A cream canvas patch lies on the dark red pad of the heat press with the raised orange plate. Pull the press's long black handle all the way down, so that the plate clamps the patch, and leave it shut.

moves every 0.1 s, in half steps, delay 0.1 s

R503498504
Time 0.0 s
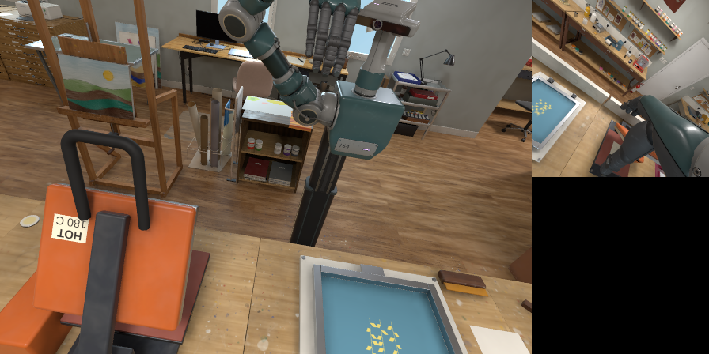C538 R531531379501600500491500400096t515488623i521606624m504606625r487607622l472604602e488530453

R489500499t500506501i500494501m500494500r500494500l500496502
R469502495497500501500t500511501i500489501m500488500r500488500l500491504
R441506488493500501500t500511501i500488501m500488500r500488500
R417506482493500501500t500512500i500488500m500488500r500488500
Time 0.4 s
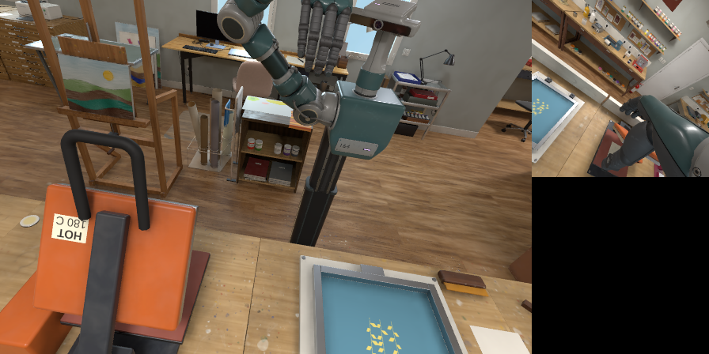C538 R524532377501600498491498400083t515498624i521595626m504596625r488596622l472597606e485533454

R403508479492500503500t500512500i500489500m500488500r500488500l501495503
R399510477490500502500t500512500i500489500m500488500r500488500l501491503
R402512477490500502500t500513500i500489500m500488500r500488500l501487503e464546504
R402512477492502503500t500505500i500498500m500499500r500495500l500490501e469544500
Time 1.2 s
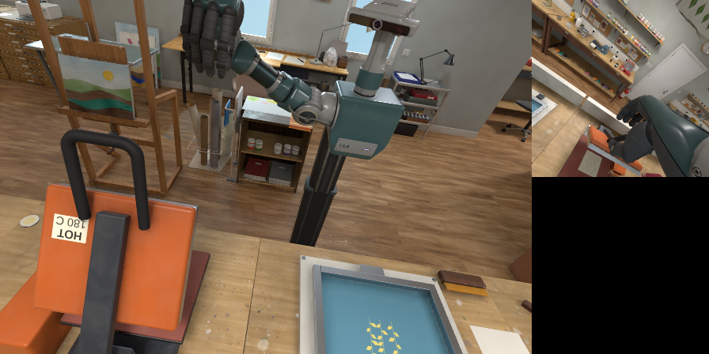C538 R479538366499599485490485402043t515519624i521576625m504578625r488577622l473580609e472549456

R407530475490500502500t500499500i500499500m500498500
R408536473492502503500i500501500
R414544471492502503500
R421554471490500502500
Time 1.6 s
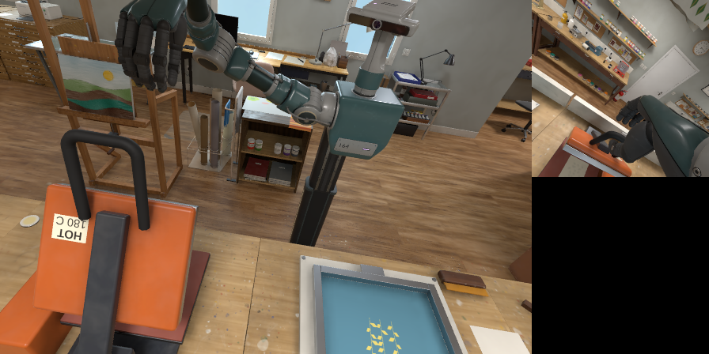C538 R459546359498598479490479403041t515519624i521575625m504576625r488577622l473579609e469555455

R430564471490500502500
R443572471
R462570474496500503500
R479564480
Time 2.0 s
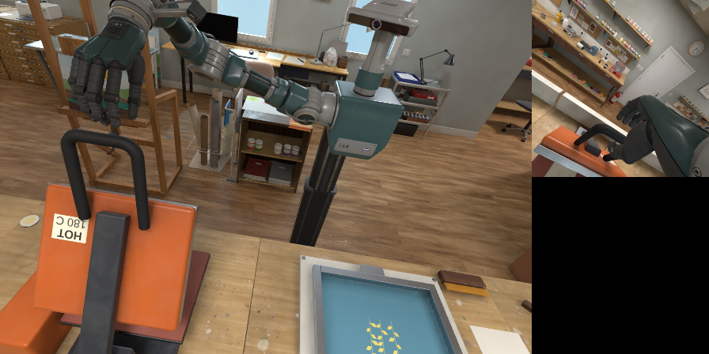C538 R446559353498597475490475404043t515518624i521576625m504576625r488577622l473579609e467561455

R493552487
R499538493
R502520496
R502508501
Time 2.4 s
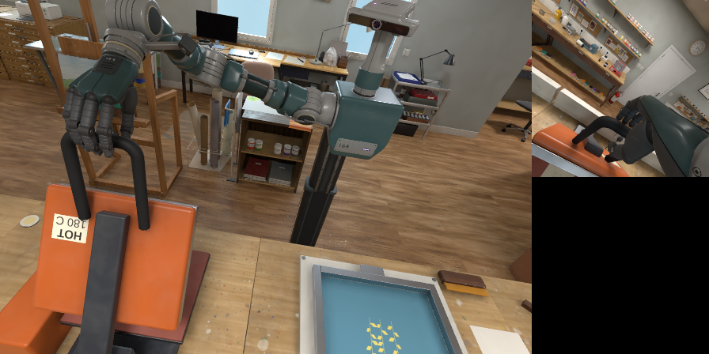C538 R444570350497597475490474404043t515518624i521576625m504576625r488577622l473579609e465566455

hold
R505498503
Rr500499500
R504498502t500504500i500495500m500495500r500495500l500495500
R500498500e500504491
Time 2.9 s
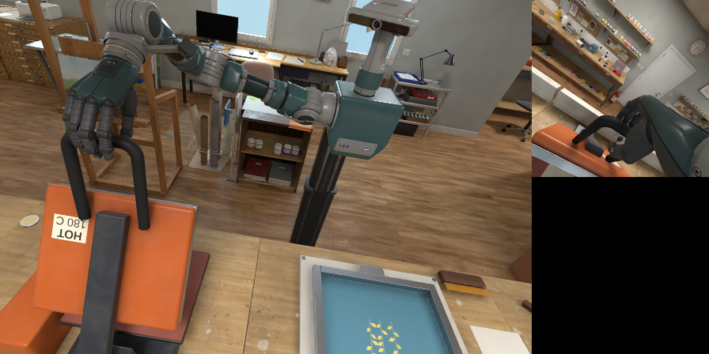C538 R444570349497597474490474404043t515518624i521576625m504576625r488576622l473579609e465567455

R498500499t500504500m500495500r500495500l500495500
R500500500t500504500i500495500m500495500r500495500l500495500
R502498501i500495500m500495500r500495500l500495500
R502498501t500503500m500495500r500495500l500495500
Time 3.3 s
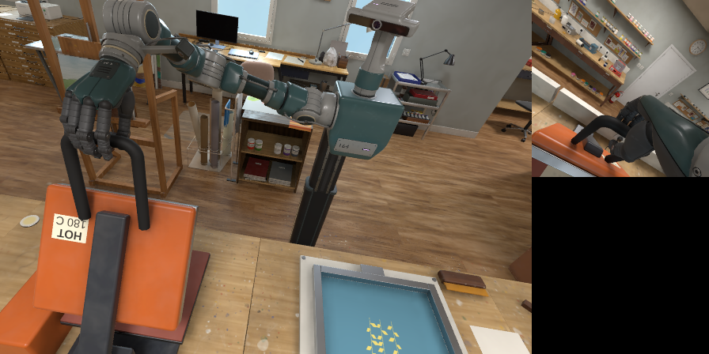C538 R443570349497597474490474404031t515523624i521569625m504569625r488569622l473572609e465567454

Rt500503500i500495500m500495500r500495500l500495500
Rt500504500i500495500m500495500r500495500l500495500
Ri500495500m500495500r500495500l500495500
Rt500504500i500495500m500495500r500495500l500495500
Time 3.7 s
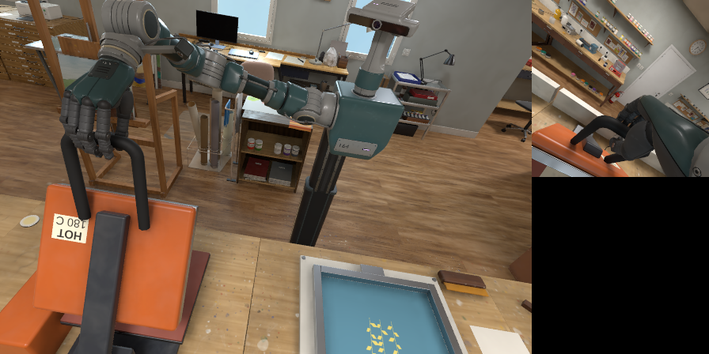C538 R442570348497597474490474404023t515526624i521564625m504564625r488564622l472566609e465567454

Rt500504500i500495500m500495500r500495500l500495500
Rt500504500i500495500m500495500r500494500l500495500
R505504516498500499500t500504500i500495500m500495500r500494500l500499500
R506516537494500499500t499504500i500495500m500495500r500494500l500501500
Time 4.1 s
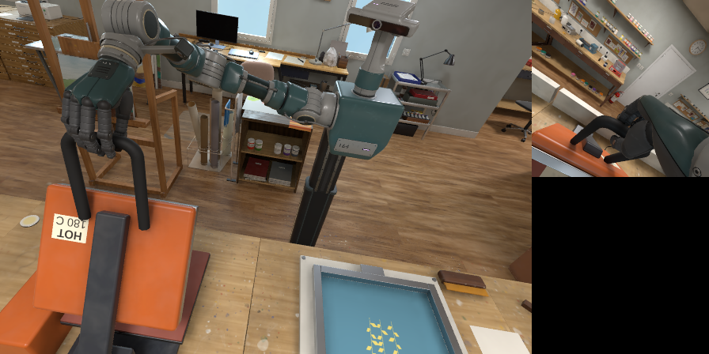C538 R442570348497597474490474404012t516530624i521558625m504558625r488558622l472561609e465567454

R507532564491500500500t499504500i500495500m500495500r500499499
R510546586488500501500t500505500i500499500m500496500
R510556595486500502500t500505500i500499499
R510564595484500501500t500505500
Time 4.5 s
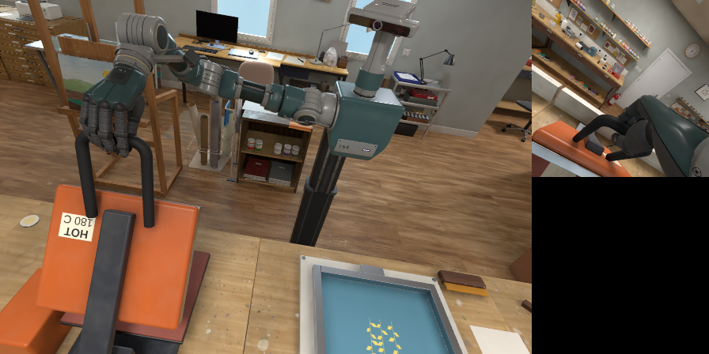C538 R444577359497595469491469405004t515535624i521557627m504552626r487555622l472563610e461581465

R510570590484500501500t501507498i499491498m500498499r500498499l500498499e515638566
R510574586486500502500t502520491i499484494m500494496r501496498l500496499e529630566
R509578583486502502500t504531483i498477490m501491494r501495498
R509582579487500500500t504532482i498476489m501492495
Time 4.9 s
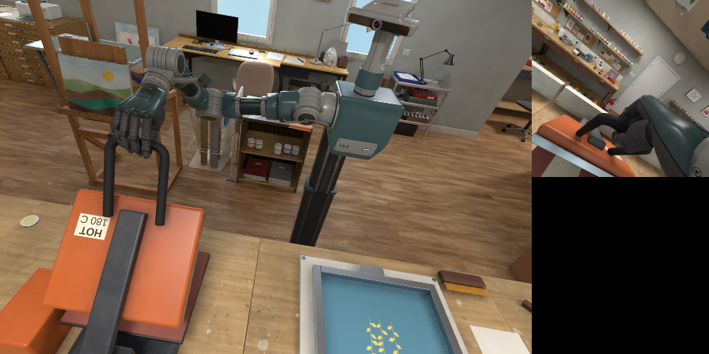C538 R445591377495590458491457410000t516539624i521556626m504550625r487555621l472563609e464610480

R509582574486500502500t503529484i497479490m501494497r500497499l501496499
R510586573484500501500t502526486i498479490m500495498l501495499
R509590570484500501500i498478489r500498499
R507592564486500502500i497478490e590588544
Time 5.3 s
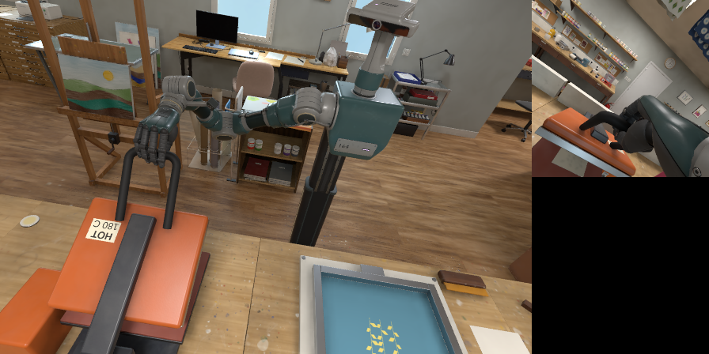C538 R446610391495585448491448415000t517544621i522554625m505547623r488552620l472563609e478635491

R507594557486500502500e592576536
R506598555484500501500e595572526
R505598547486500502500
R504592540486500502500
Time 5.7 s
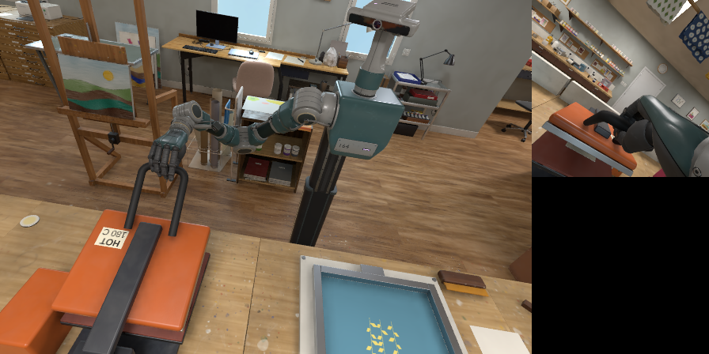C538 R448633403494578437492437423000t516544621i522554625m505546623r488552620l472562609e502656500

R504580531488500501500
R504568527491502500500
R502552521493502501500t502524487m500496498l502495499
R503538517496500500500
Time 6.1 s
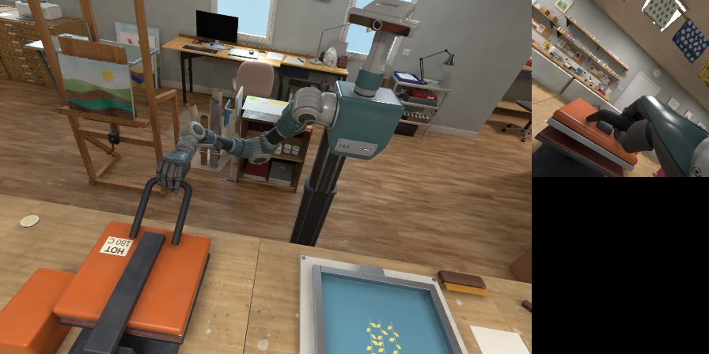C538 R448647407493573432493432427000t516544621i522554625m505546623r488551619l472562609e513662499

R503526515497500501500
R502520514
R502516514t501524488i497477489l501495499
R503516517
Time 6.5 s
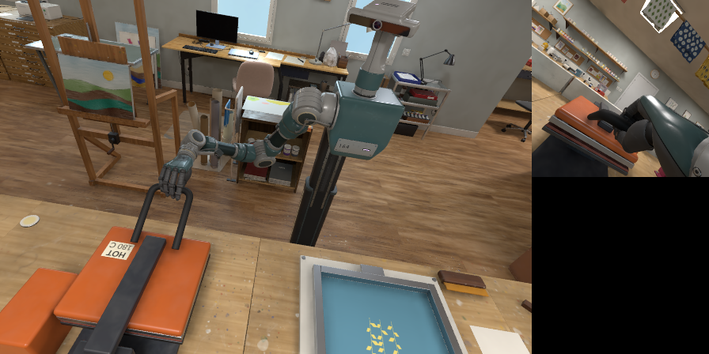C538 R448654409493571430493430429000t516545621i522554625m504546623r488551619l473562609e517665498

R503512517
hold
hold
R503502513t502519491i498485494l500498500
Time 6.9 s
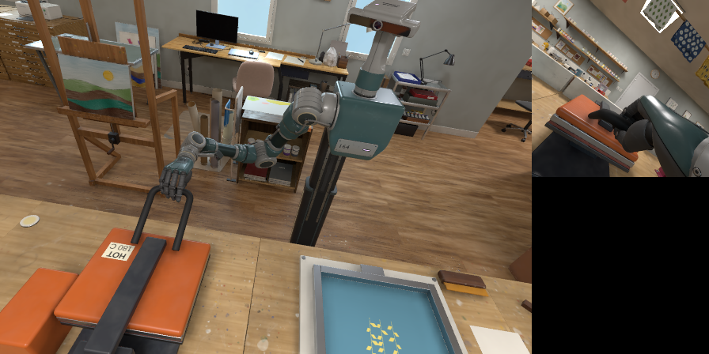C538 R448656409493571430493430429000t516545621i523555626m504546623r488551619l473562609e518665498

R502500514t501506498i499495499m500499500l500499500
R503498513t500499500i499500500m500501500r500501500l500501500
R503494511t499498500i499500499m500501500r500501500
R502492510t499498500i500499499m500502500r500502500l500501500
R502486510t499497500i500499499m500502499r500502500l500501499
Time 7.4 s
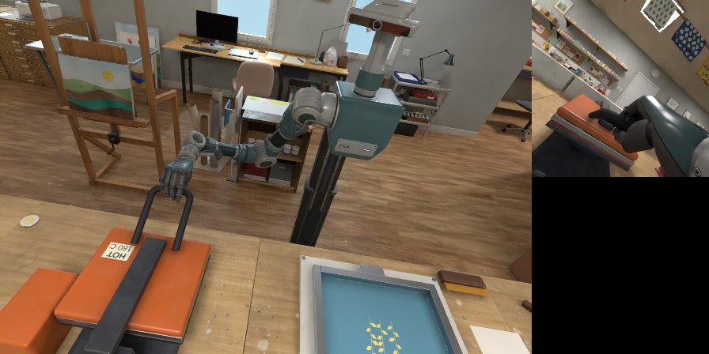C538 R449656410493572431493430429000t517543621i522559626m504549624r488554620l473565610e518664498

R503480513t499492501i500504499m500508500r500505500l500503499
R504474518t499482502i500511499m500520502r500512500l499510499
R505464530t499474501i499517498m500525500r500519500l500516499
R506454541t499468500i499518500m501527498r501522498l500518500
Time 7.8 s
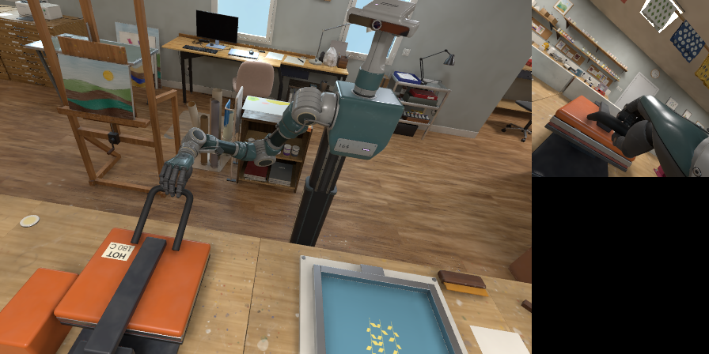C538 R449651413493571430493430429027t515526624i522569625m504568626r488568621l472575609e517663501

R507446548t500480500i499515500m500520498r501517500l500514500
R508440551t500493500m500508500r500509500l500506500
R509442552t500503501m500499501r499502501l500499500
R508448549i500501500r499499501
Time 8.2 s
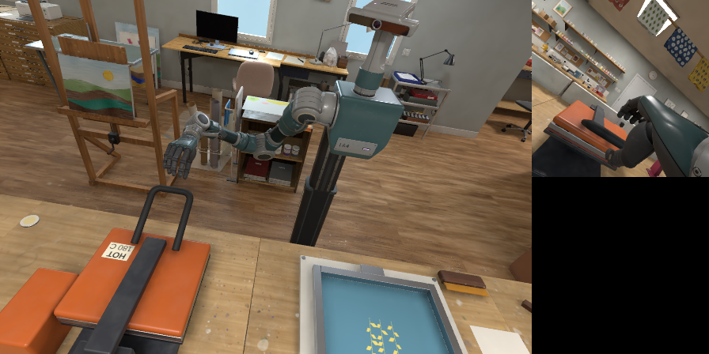C538 R450640423492571430493430429062t515508624i521583625m504586624r488584621l472588609e517661505

R505458539
R504472527
R504486513
R503494504
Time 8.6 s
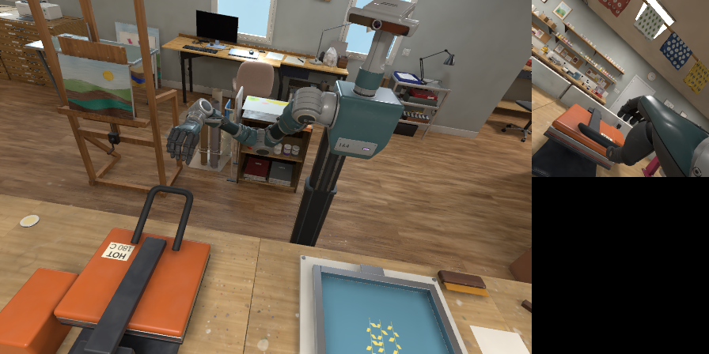C538 R451633431492571430493430429057t515511625i521583625m504583625r487583622l473586609e516657510

hold
hold
hold
hold
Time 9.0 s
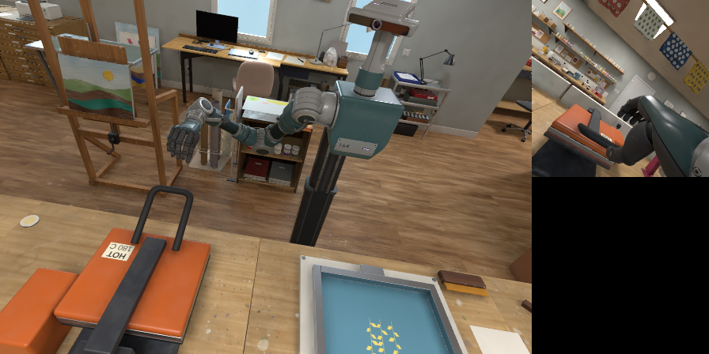C538 R451632431493571430493430429057t515511625i521583625m504583625r487583622l473586609e516657510

R504500497
hold
R504500497
hold
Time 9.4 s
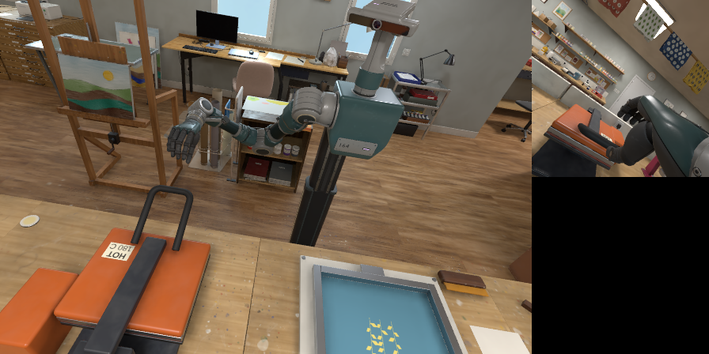C538 R451632431493571430493430429057t515511625i521583625m504583625r487583622l473586609e516657510

hold
hold
hold
hold
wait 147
done
